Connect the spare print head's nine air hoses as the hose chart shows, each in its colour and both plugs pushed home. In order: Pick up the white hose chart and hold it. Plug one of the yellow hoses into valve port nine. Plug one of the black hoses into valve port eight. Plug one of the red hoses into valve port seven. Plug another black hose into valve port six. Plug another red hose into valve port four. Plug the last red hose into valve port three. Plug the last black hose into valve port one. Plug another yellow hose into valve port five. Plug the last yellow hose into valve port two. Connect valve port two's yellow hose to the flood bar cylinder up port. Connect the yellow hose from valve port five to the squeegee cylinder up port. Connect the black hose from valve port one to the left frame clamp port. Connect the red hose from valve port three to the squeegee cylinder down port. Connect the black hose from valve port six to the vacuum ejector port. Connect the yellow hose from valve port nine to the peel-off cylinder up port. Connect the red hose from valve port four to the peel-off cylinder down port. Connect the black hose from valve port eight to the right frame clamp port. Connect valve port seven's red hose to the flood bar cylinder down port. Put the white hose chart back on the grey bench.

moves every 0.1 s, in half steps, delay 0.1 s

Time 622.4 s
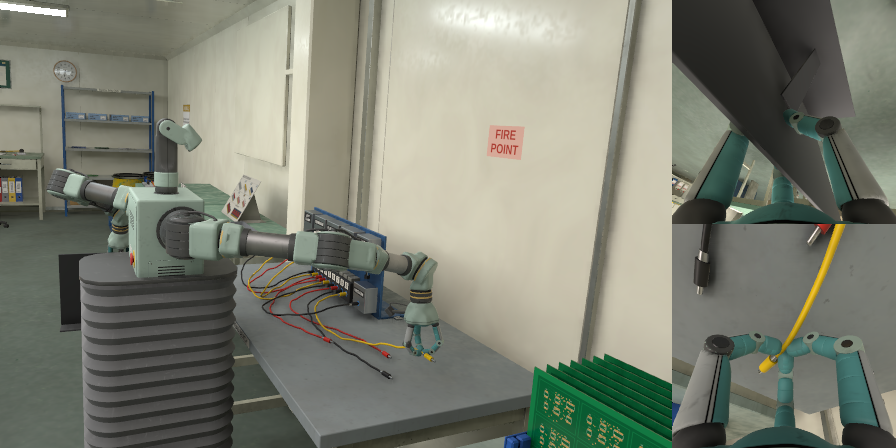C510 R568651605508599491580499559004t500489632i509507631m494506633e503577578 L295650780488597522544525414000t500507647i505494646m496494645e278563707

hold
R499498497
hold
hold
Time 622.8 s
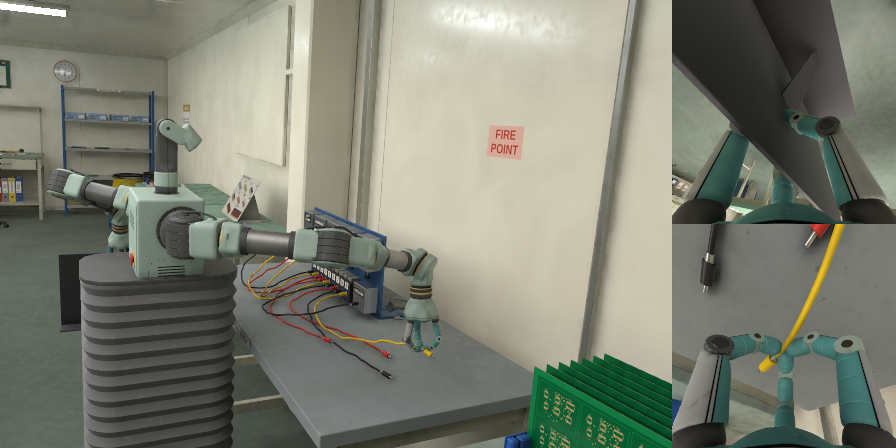C510 R568649606508599491580500559005t500488632i509507631m494506633e503575578 L295650780488597522543525414000t500507647i505494646m496494645e278563707

hold
hold
hold
R499500497
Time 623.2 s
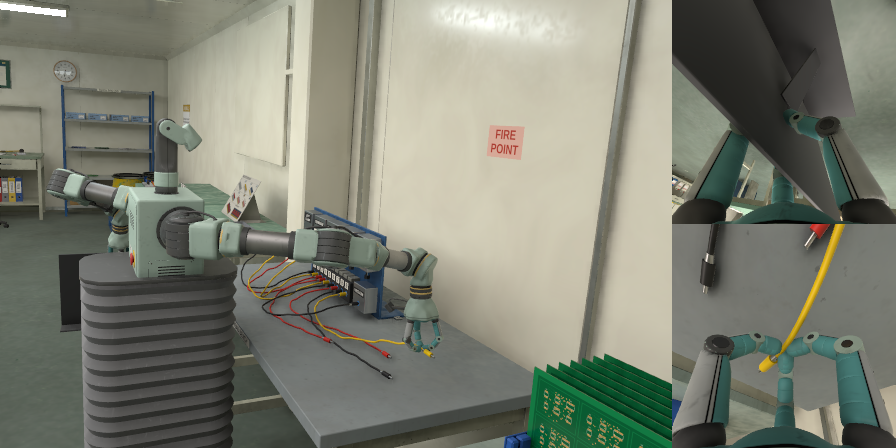C510 R568649606508599491580500559005t500488632i509507631m494506633e503575578 L295650780488597522543525414000t500507647i505494646m496494645e278563707

hold
hold
R497498497
hold
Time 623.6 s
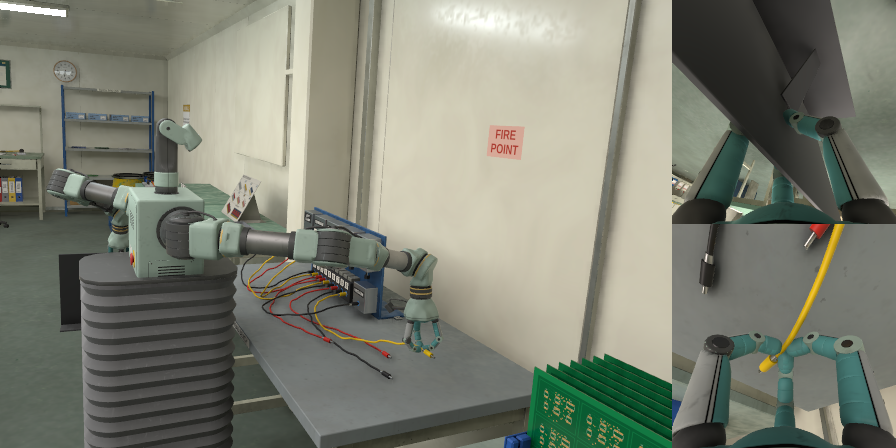C510 R568649606508599491580500559005t500488632i509507631m494506633e503575578 L295650780488597522543525414000t500507647i505494646m496494645e278563707

hold
hold
hold
hold
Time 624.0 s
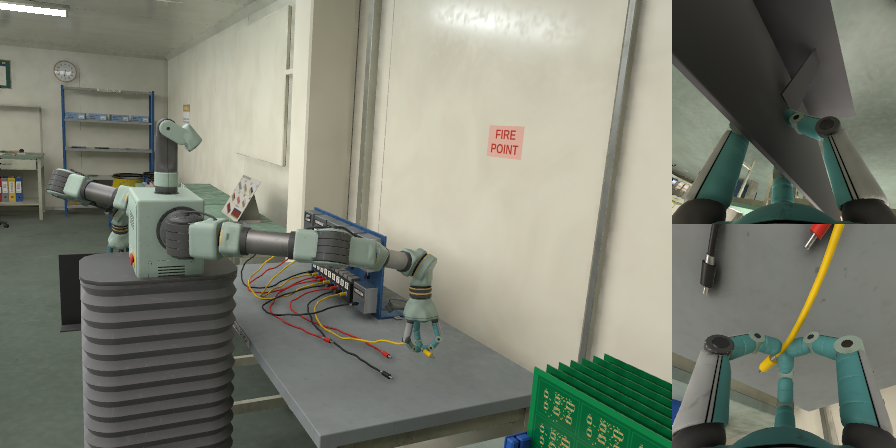C510 R567649606508599491580500559005t500488632i509507631m494506633e503575577 L295650780488597522543525414000t500507647i505494646m496494645e278563707

hold
hold
hold
hold
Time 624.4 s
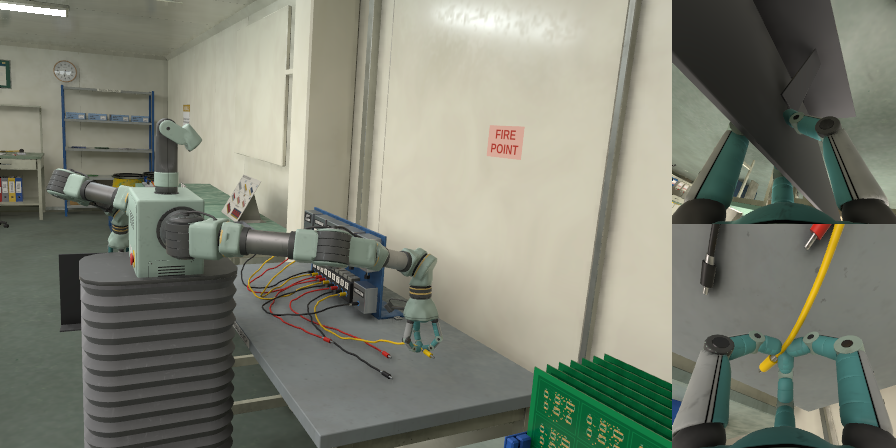C510 R567649606508599491580500559005t500488632i509507631m494506633e503575577 L295650780488597522543525414000t500507647i505494646m496494645e278563707

hold
hold
B500503500
B500512500
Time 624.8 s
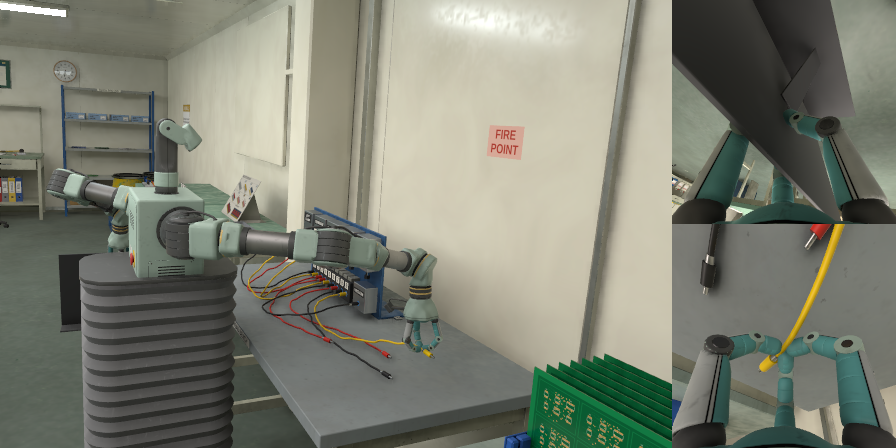C510 R567649606508599491580500559005t500488632i509507631m494506633e503575577 L295650780488597522543525414000t500507647i505494646m496494645e278563707

B501524500
B501536500
R495492511 B501545500
B501552500
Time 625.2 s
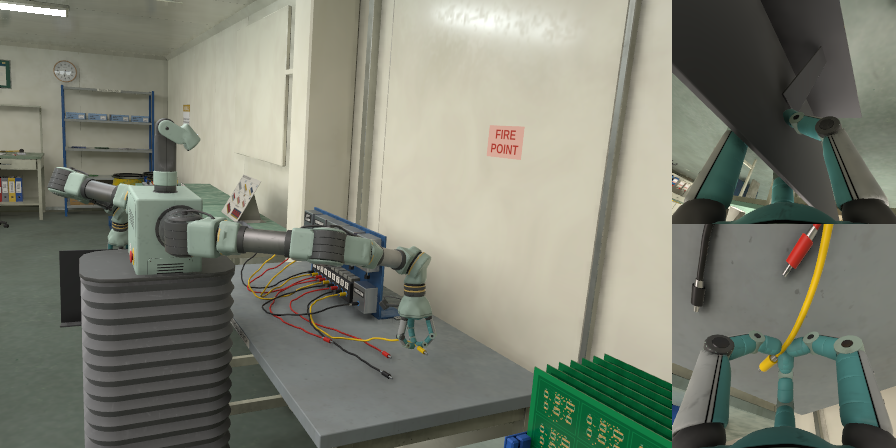C510 R563650616507599491580499559005t500488632i509507631m494506633e499575586 L291649789488597523543526414000t500507647i505494646m496494645e275563716

B502557500
B502559500
B501558500
B501554500
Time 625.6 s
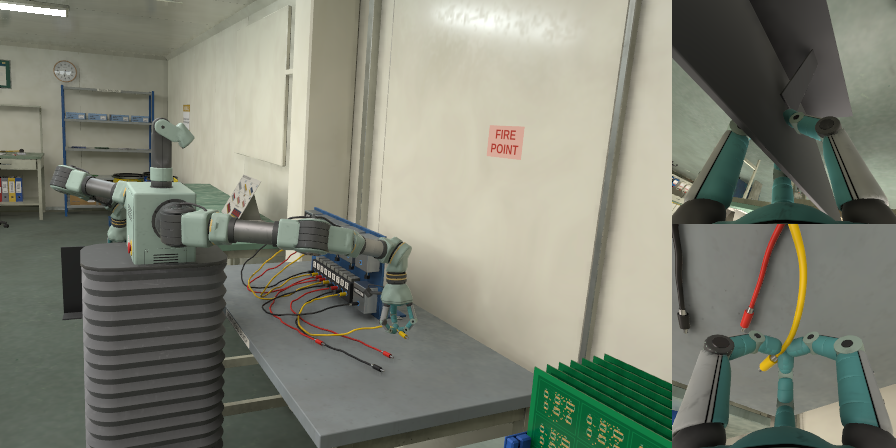C510 R553649640508599490580500559005t500488632i509507631m494506633e490575608 L280650814488597522543525414000t500507647i505494646m496494645e265563738

B501549500
B501541500
B501530500
B501518500
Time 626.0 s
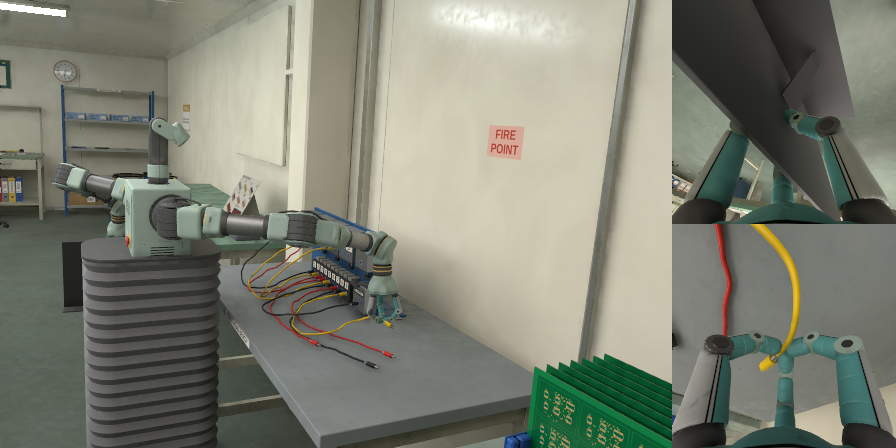C510 R545649658508599490580500559005t500488632i509507631m494506633e481575628 L272650832488597522544525414000t500507647i505494646m496494645e256563757

R502502490 B500507500
hold
hold
hold
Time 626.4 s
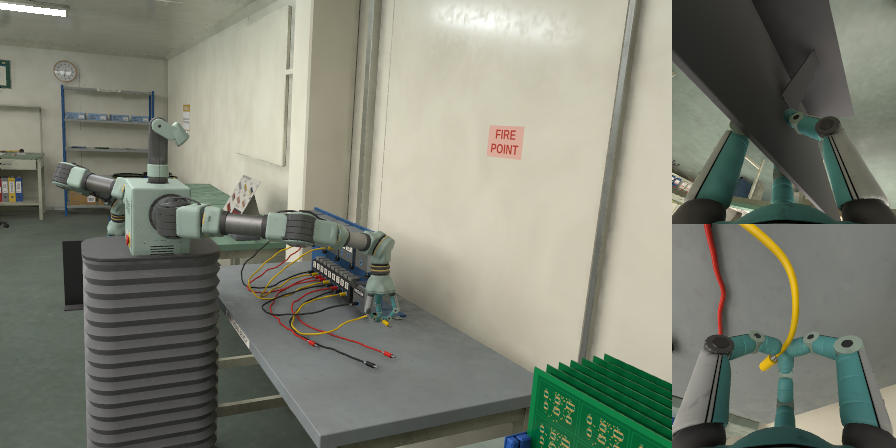C510 R544650660507599491581500559005t500488632i509507631m494506633e479576632 L271649834488597523543526414000t500507647i505494646m496494645e254562761

hold
hold
hold
hold
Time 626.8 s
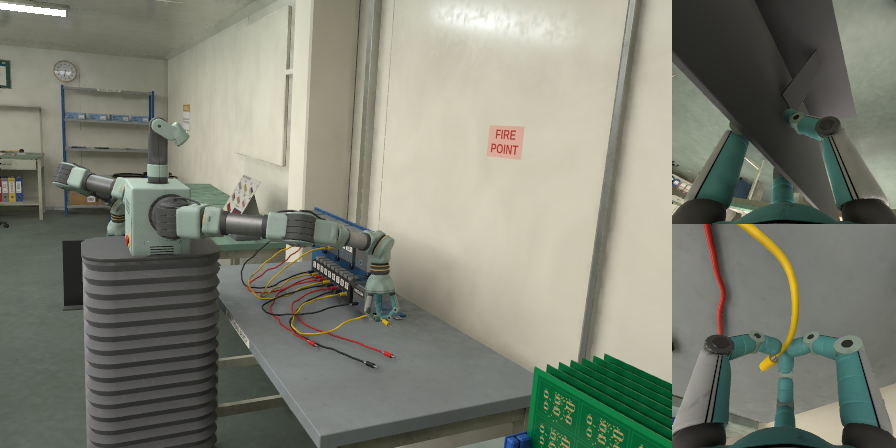C510 R544649661508599490580500559005t500488632i509507631m494506633e480575632 L271650834488597522543525414000t500507647i505494646m496494645e255563762

hold
R500498496
hold
hold
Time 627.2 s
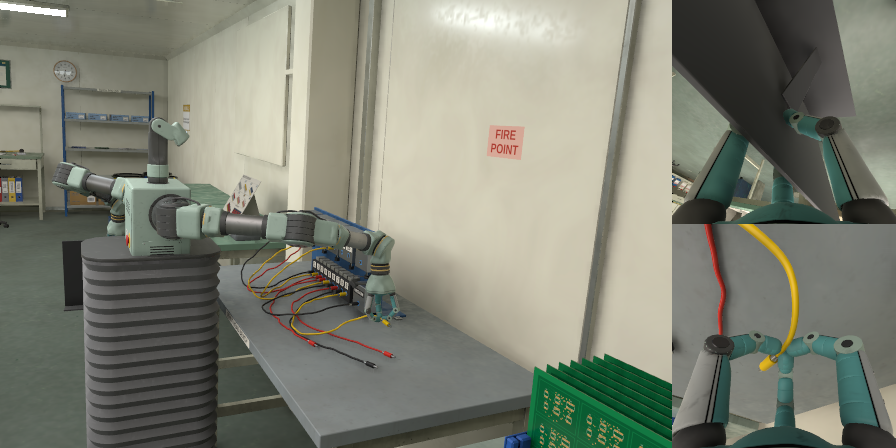C510 R544649660507599491580500559005t500488632i509507631m494506633e480575632 L271650834488597522543526414000t500507647i505494646m496494645e255563761

R498498499
hold
hold
L500490496
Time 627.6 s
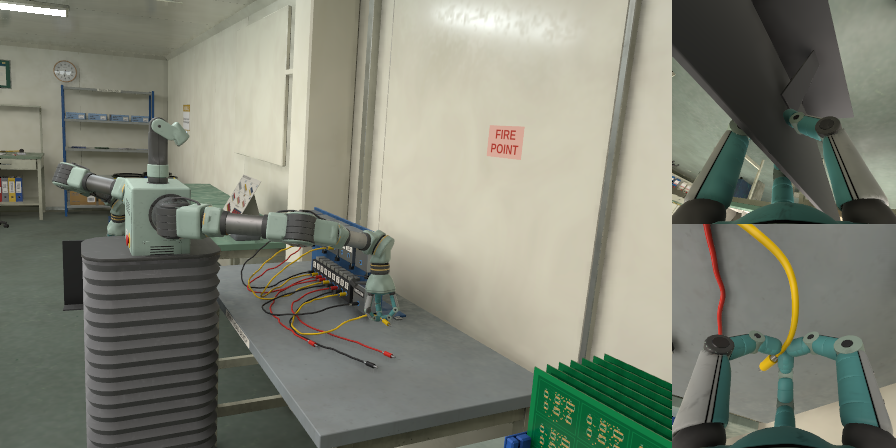C510 R544649661508599491580500559005t500488632i509507631m494506633e480575632 L271650834488597522543525414000t500507647i505494646m496494645e255563761

R495498496500498500500
R476490495500492500500
R450478494500484500500
R417466493498474499500
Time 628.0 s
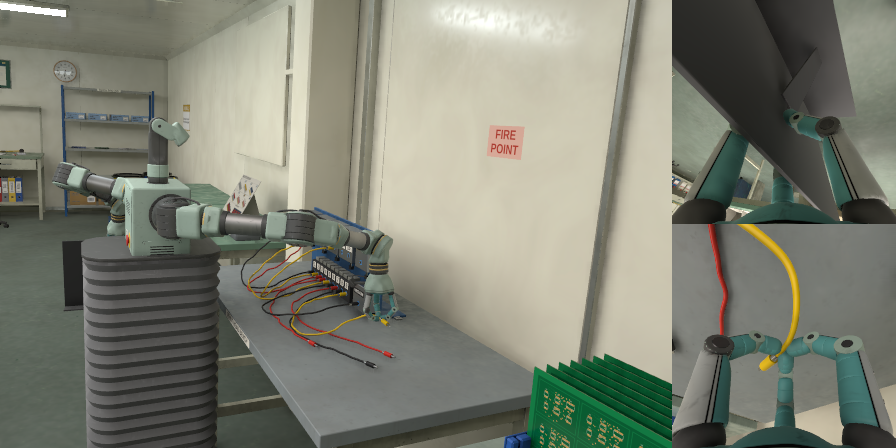C510 R541648660508599491578500563005t500488632i509507631m494506633e479573627 L271650834488597522543525414000t500507647i505494646m496494645e255563761

R394458491499466497500
R377454489499460497500
R371452489500458500500t500504498i497497498m505495496
R370450490497458501500t500505497i496496497m506494494
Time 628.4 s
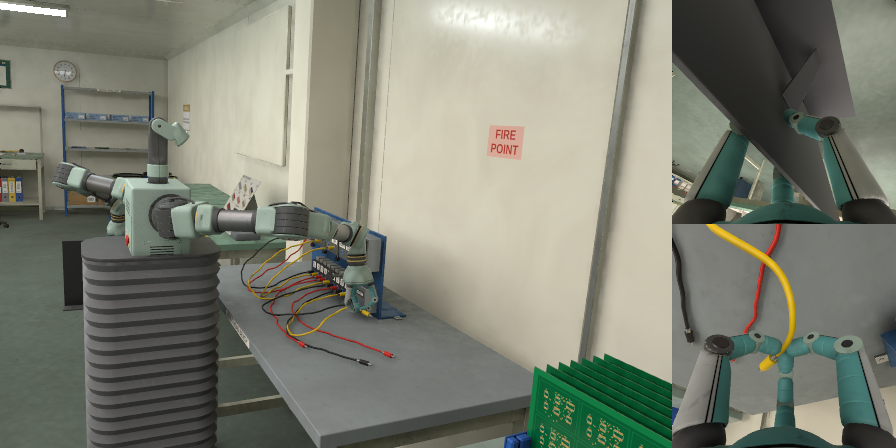C510 R524642659512599492565499576005t500488632i509507631m494506633e475567613 L271650834488597522543525414000t500507647i505494646m496494645e255563761

R370450490497458501500t500506496i495496496m507493493
R371450493498456499500t500507496i494495495m508492492
R371450493500456500500t500508496i493495495m509492492e463468443
R376450497500454500500e467470456
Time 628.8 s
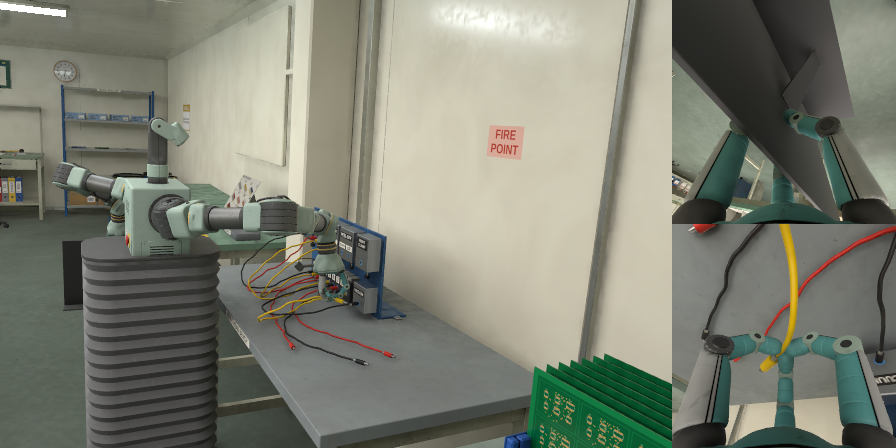C510 R502633659515599494543499590004t500489632i508506631m494506632e468562599 L271650834488597522543525414000t500507647i505494646m496494645e255563762

R382450503498454499500i493495495m510492492
R392450514498454499500i493495494
R402450521498454499500
R413452530498454499500t500508495
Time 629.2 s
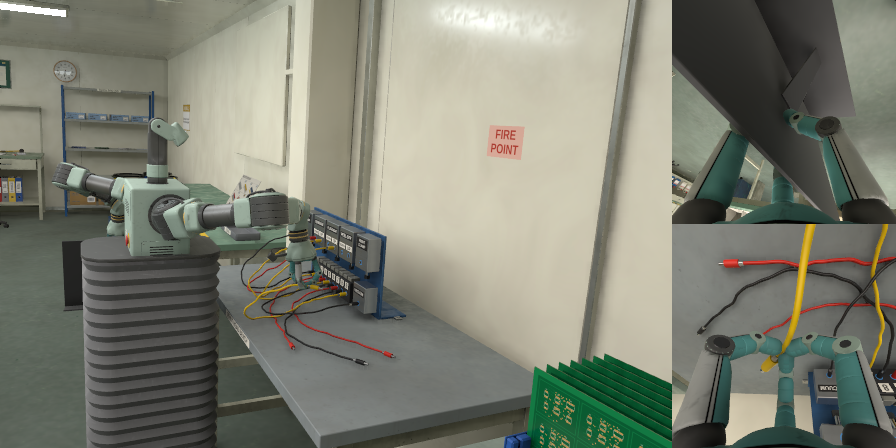C510 R482625660518598498518499598003t500489632i508506631m495506632e463557593 L271650834488597522543525414000t500507647i505494646m496494645e255563762

R423454537498454499500
R435454545500454500500t500507496i494495495m508492492
R443456553500454500500t500506497i495496496m507493494
R454456560501454498500t500504498i498498498m504495496
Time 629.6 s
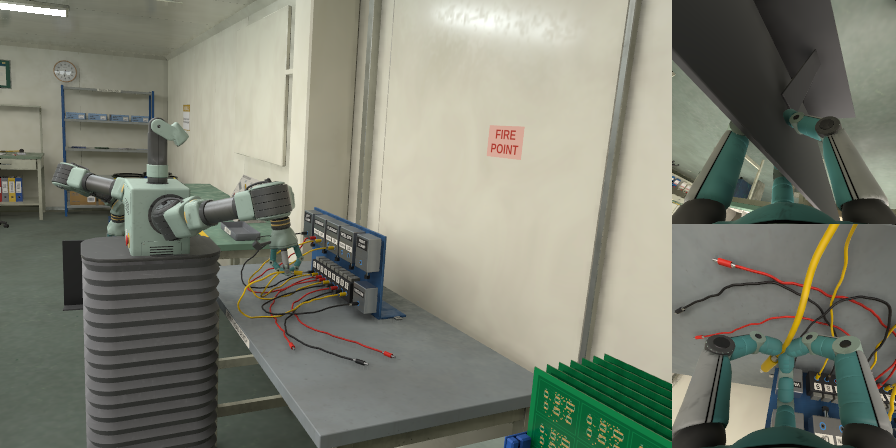C510 R469617668519598502490500600003t500489632i508506631m495506632e464551596 L271650834488597522543525414000t500507647i505494646m496494645e255563762

R465458570501454498500i499498499m503495497
R481458584501454498500
R497462598503456499500t500504498i498497498
R523468608503464499500m504495496
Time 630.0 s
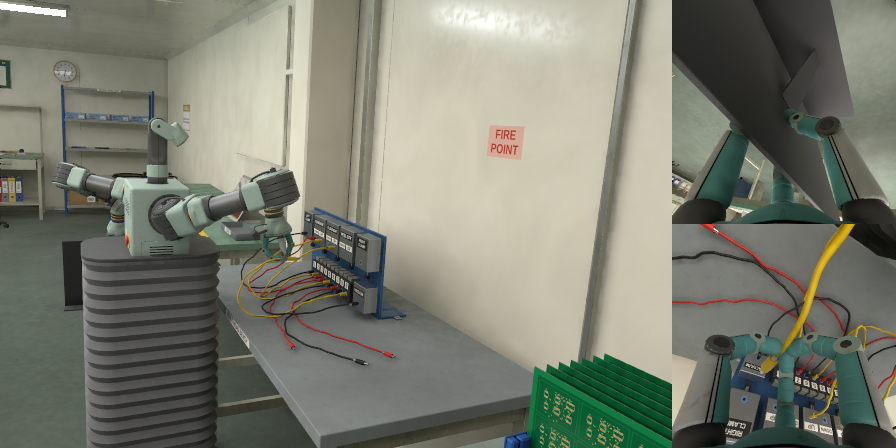C510 R464610681519598507463500593004t500489632i508507631m495506633e467544606 L271650834488597522543525414000t500507647i505494646m496494645e255563762

R548478610503472499500
R569490607
R584498600501492498500m504494496
R590506590t500505497i497496497m505494495
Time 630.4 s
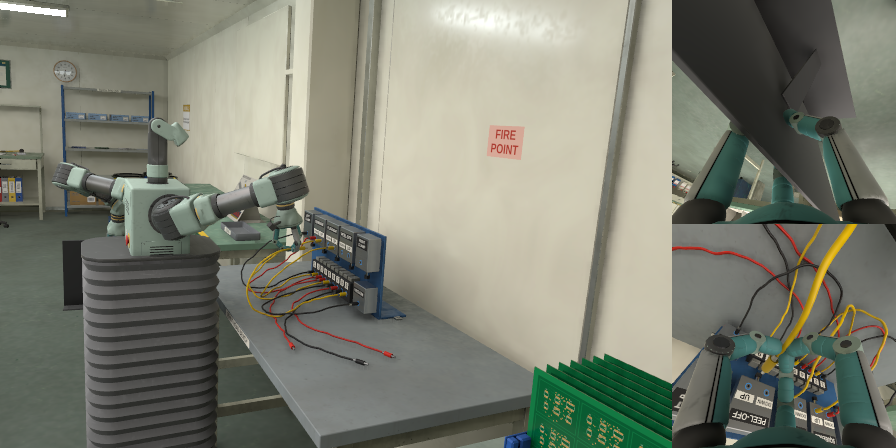C510 R474607703517598510449500586003t500489632i508506631m495506633e473544627 L271650834488597522543525414000t500507647i505494646m496494645e255563761

R590510581t500506497i496496496m506493494
R583518567503500499500t500507496i495495495m507492493
R573524552i494495495m508492492
R566532539t500508495i493494494m509491491
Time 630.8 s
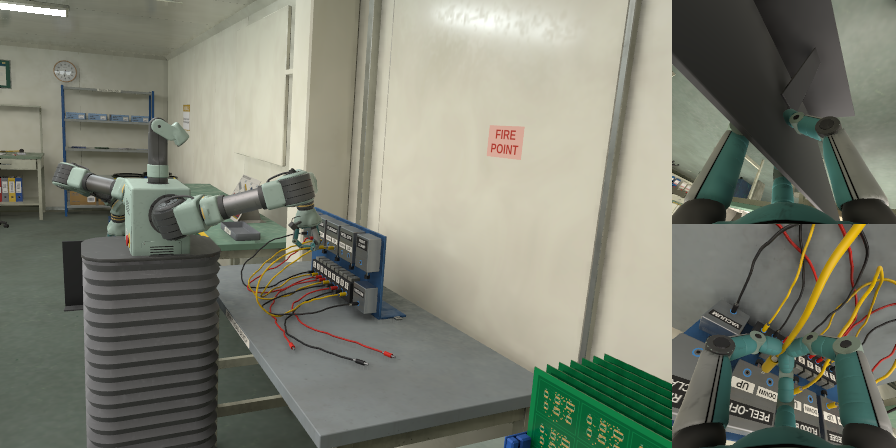C510 R487609715517598510449500586003t500489632i508506631m495506633e476547637 L271650834488597522543525414000t500507647i505494646m496494645e255563761

R561536530
R553536523t500507496i494495495m508492493
R545534517t500506497i495496497m507493494
R529522509t500504499i499498499m503495497
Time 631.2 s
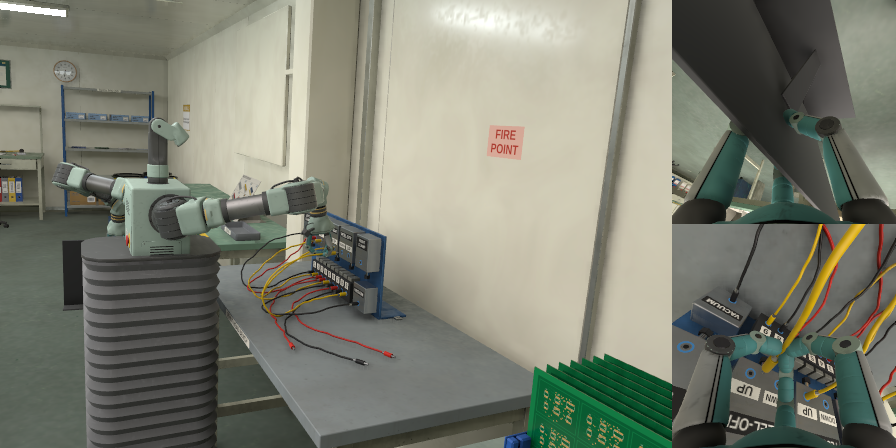C510 R497615721517598511449500586003t500489632i508506631m495506632e478554644 L271650834488597522543525414000t500507647i505494646m496494645e255563761

R514510502
Rt500504498i498497498m504495496
hold
hold
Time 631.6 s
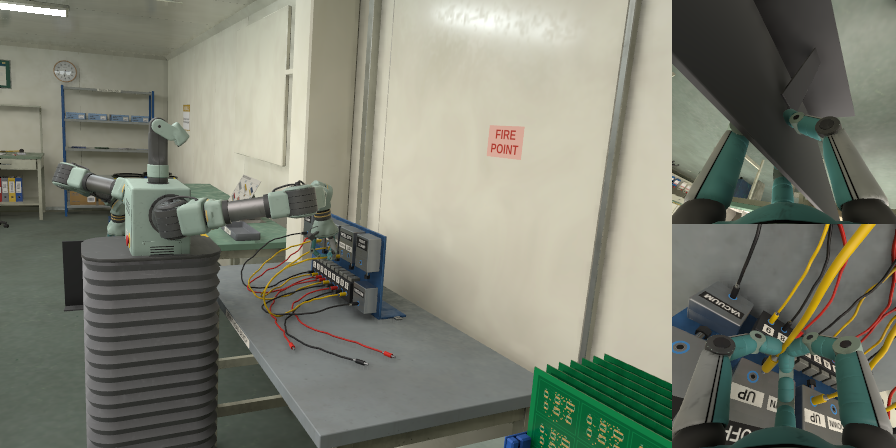C510 R500618722518598511449500586003t500489632i508506631m495506633e478557646 L271650834488597522543525414000t500507647i505494646m496494645e255563761

hold
R506496501500508500500
R512494503500514500500
R515492505500520500500
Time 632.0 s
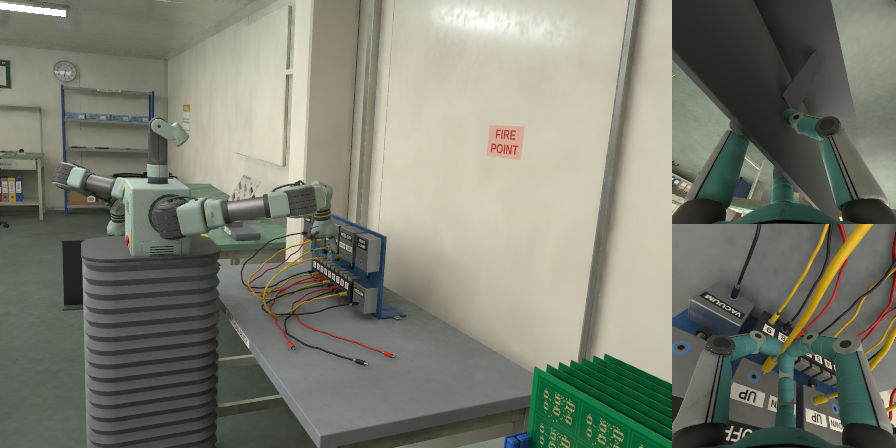C510 R501618722518598511451500587003t500489632i508506631m495506633e478557646 L271650834488597522543525414000t500507647i505494646m496494645e255563761

R515492505500520500500
R514494504500514500500
R512496503
R510498502
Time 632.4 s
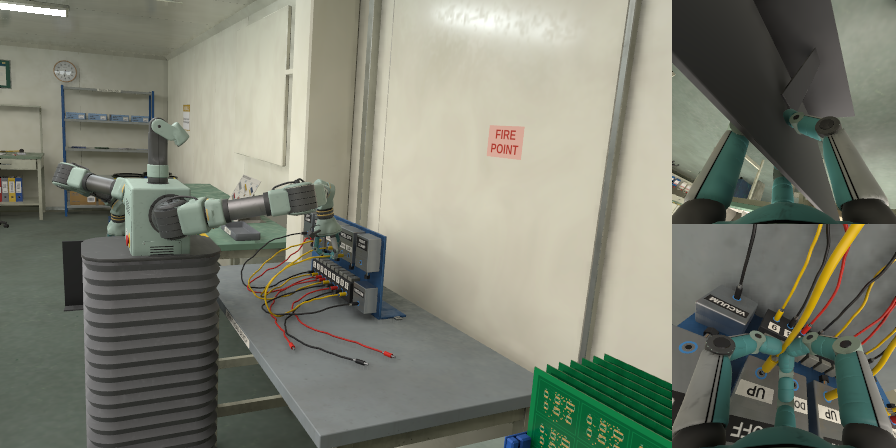C510 R503617724519598508460500592003t500489632i508506631m495506633e478556649 L271650834488597522543525414000t500507647i505494646m496494645e255563761

R510500502
R510500502500500500500
R510500502
R508500502
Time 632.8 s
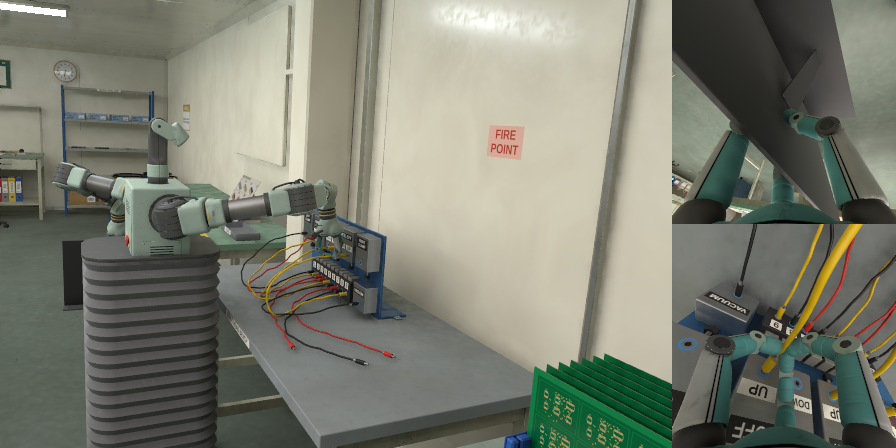C510 R505617725519598508460500592003t500489632i508506631m495506633e478556651 L271650834488597522543525414000t500507647i505494646m496494645e255563761

R508498502
R509498500m505494495
R511496501t500506497i496496497
Ri495495496m507493494
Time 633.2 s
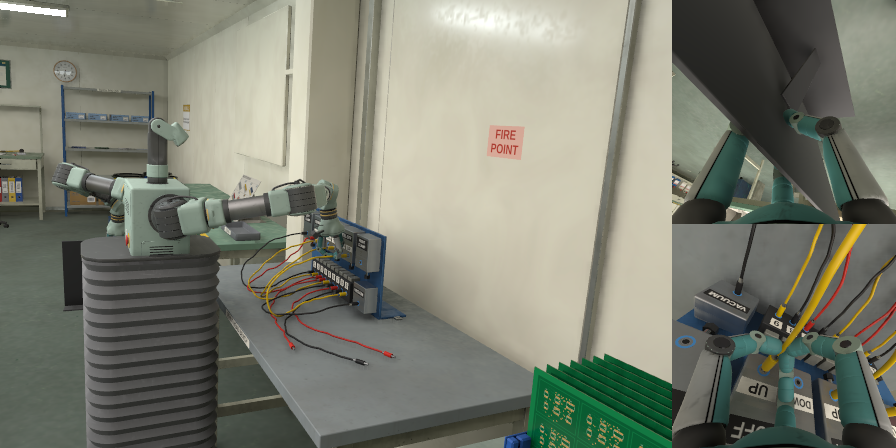C510 R506617726519598508460500592003t500489632i508506631m495506633e478557652 L271650834488597522544525414000t500507647i505494646m496494645e255563761

Rt500507496i494495495m508492493
Rt500508495i493494494m509492491
Rt500509495i492494494m510491491
hold
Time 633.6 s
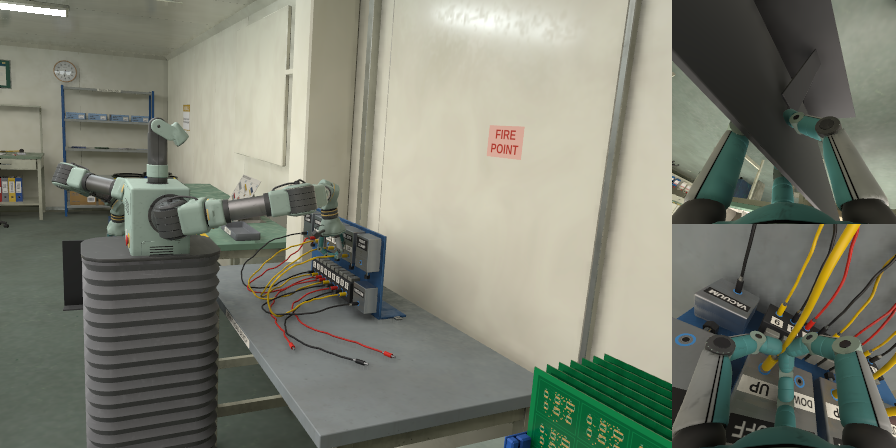C510 R507617726519598508460500592002t500489632i508506631m496506633e478557653 L271650834488597522543525414000t500507647i505494646m496494645e255563761

hold
R504500495506500487500t500513491i487491488m515488485
R506500496512500475500t500517487i481488481m520485477
R507502494516500466500t500518486i481487480m521485476
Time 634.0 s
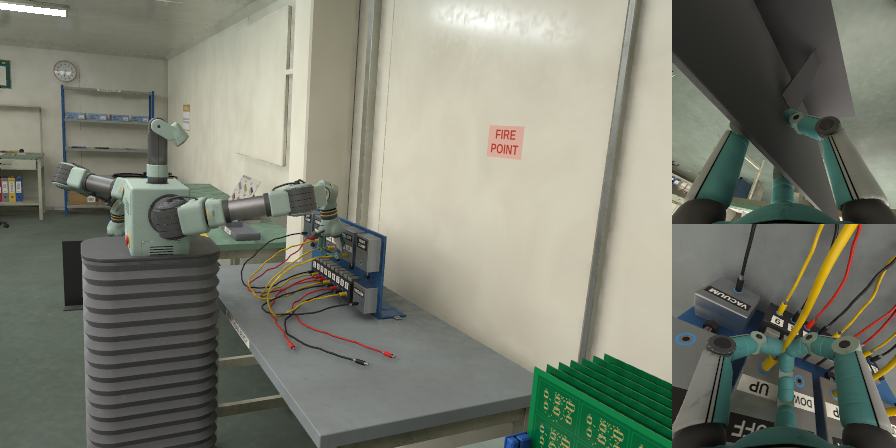C510 R507617726522597509460500592001t500490632i507506631m496505632e478557652 L271650834488597522543525414000t500507647i505494646m496494645e255563761

R506500496517500464500
R508500497513500473500
R511498501t500517487
R514498502
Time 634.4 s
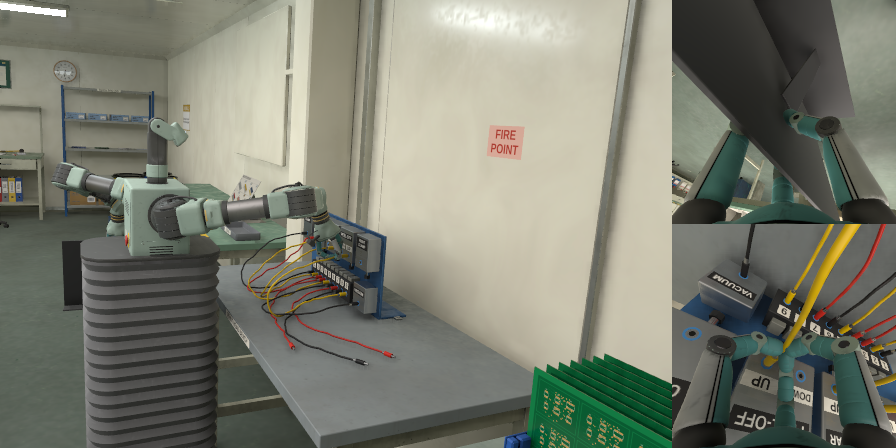C510 R508618726539590517460500592001t500491631i507506631m496505632e478558646 L271650834488597522543525414000t500507647i505494646m496494645e255563761

R517498501m520485477
R519496502
R519496502i481488481m520485478
R519496502
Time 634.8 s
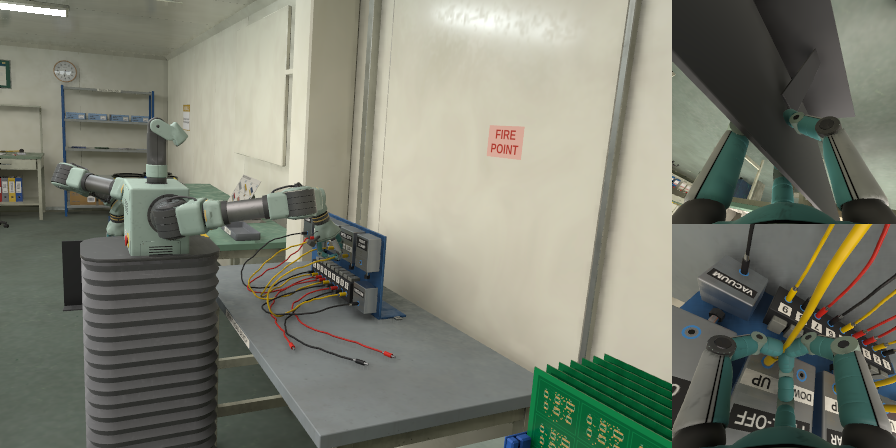C510 R508618726540590518460500592000t500491631i507505631m496505631e478558646 L271650834488597522543525414000t500507647i505494646m496494645e255563761

hold
hold
hold
R512498497
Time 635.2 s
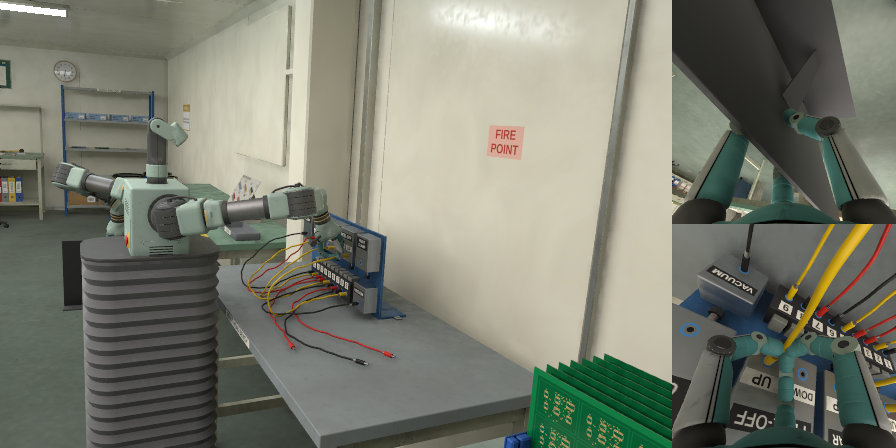C510 R509618727540590518460500592000t500491631i507505631m496505631e478559647 L271650834488597522543525414000t500507647i505494646m496494645e255563761

hold
R510498498t500515489i483489483m518487481
R504498495t500504496i493496493m506494492
R502498496t500493501i505503500m491502500
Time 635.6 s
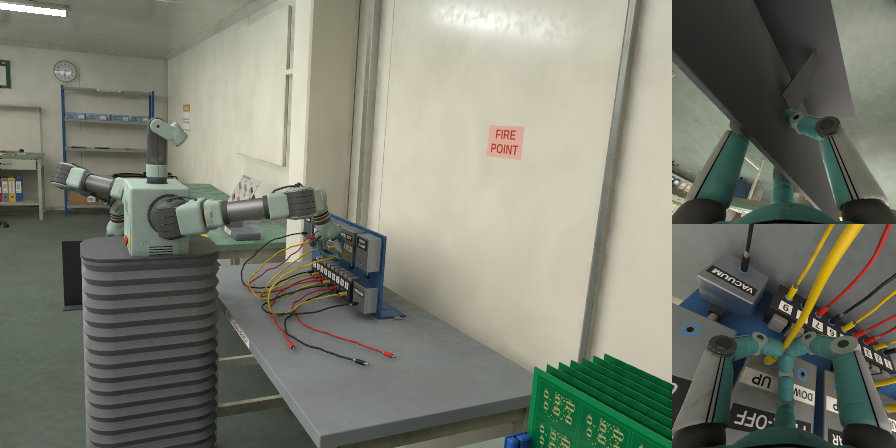C510 R509618727540590518460500592000t500491631i507505631m497505631e478559646 L271650834488597522543525414000t500507647i505494646m496494645e255563761

Rt500489502i510505502m486505502
R502496496t500489502i511506503m484506502
Rt500492502i509504503m487505502
Rt500498500i503502501m491503501
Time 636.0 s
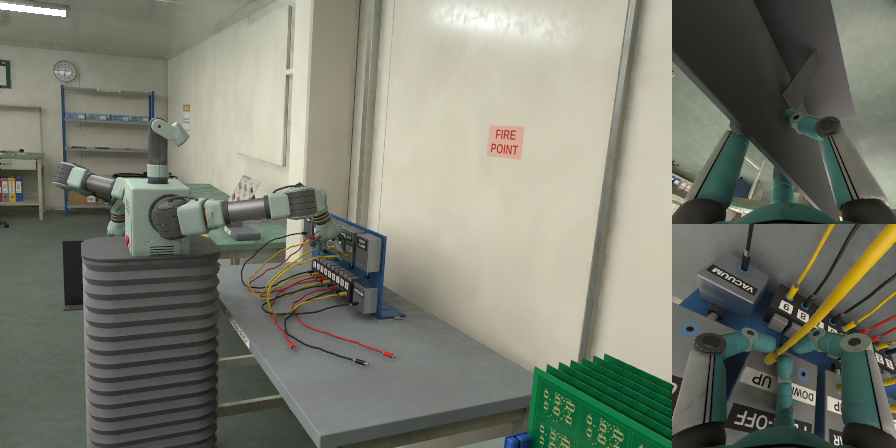C510 R509618727540590518460500592021t500480632i516510632m485509632e479558646 L271650834488597522543525414000t500507647i505494646m496494645e255563761

Rm493502501
Ri499499500m495501501
Rt500501500i499499500
R502494496m497500501
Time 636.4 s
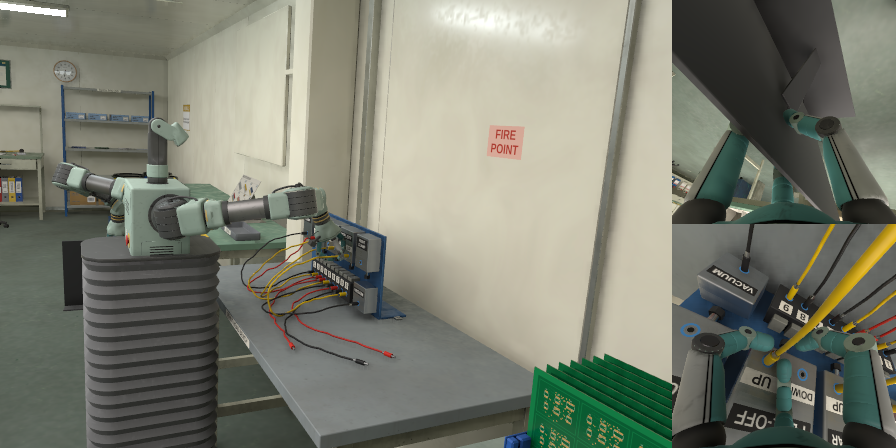C510 R509618727541590518460500591027t500479632i518510633m480512632e478558646 L271650834488597522543525414000t500507647i505494646m496494645e255563761

R494480493m498499501
R484462488501502503500t500495500i504503500m494502501
R468446483499502506500
R452436475498502510500m499502500
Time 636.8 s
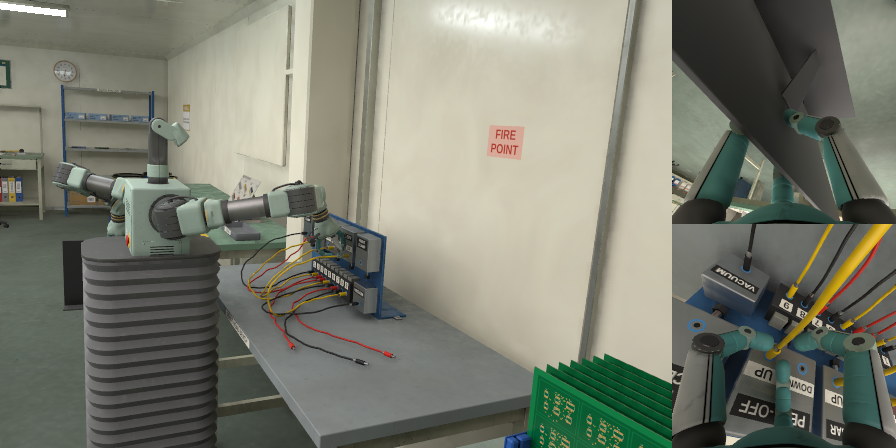C510 R508614726540590518460500592031t500477632i519511633m477512633e478557645 L271650834488597522543525414000t500507647i505494646m496494645e255563761

R434430463493502515500i502501500m502500499
R423428451491506520500m503499499
R426436435492516523500
R437450422493528521500
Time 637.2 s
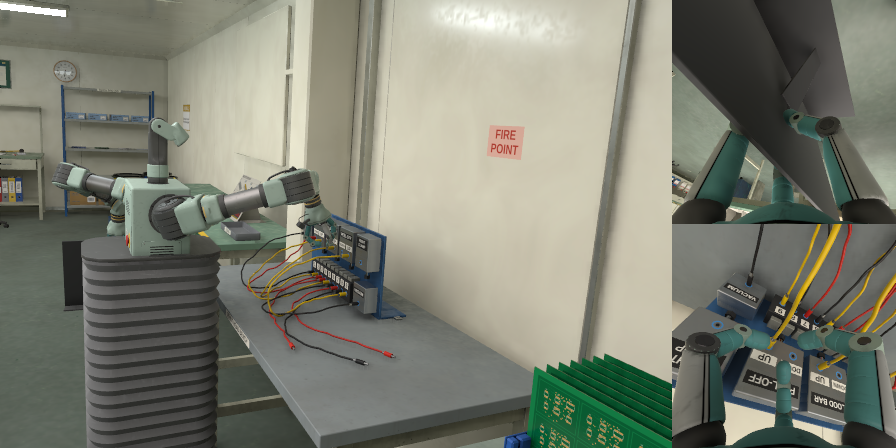C510 R496603720533593514462500593035t500475632i522513633m477513633e475546642 L271650834488597522543525414000t500507647i505494646m496494645e255563761

R455468415495536515500m501500500
R469482415497542512500
R481492418498544508500
R484496420499544506500
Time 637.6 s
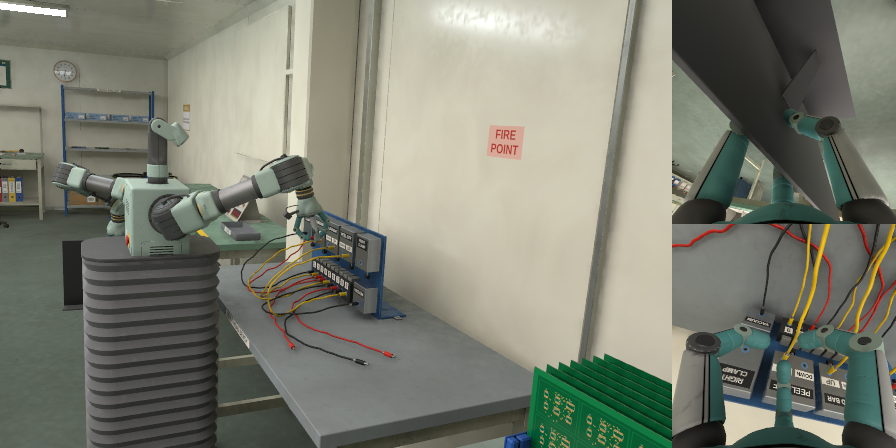C510 R489598707527596505483499598034t500475632i522513633m478512633e471537634 L271650834488597522543525414000t500507647i505494646m496494645e255563761

R489498420499544506500
R488498422499544506500
R489498420499544506500
R488498422500544504500
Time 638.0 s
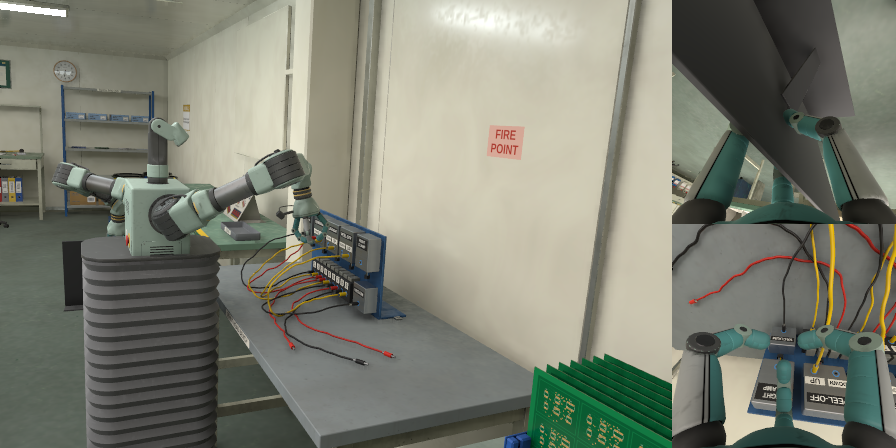C510 R486598693524597499509499600034t500475632i522513633m478512633e468533625 L271650834488597522543525414000t500507647i505494646m496494645e255563761

R488498422500544504500
R488498422500544504500
R489500420502544505500
R489504420502544505500
